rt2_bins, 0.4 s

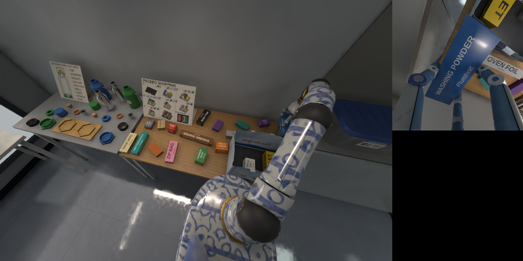R 641 -242 214, 1 0 -100, 3 100 0, 72, tips 0 -48 154, 36 22 153, -36 22 154. Base. Camera 10 169 847, 55 14 -83, 26 -97 0

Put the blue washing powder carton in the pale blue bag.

0 104 154 162 128 128 128 152 128 128 128 128 128 128 128 128 128 128 128 128
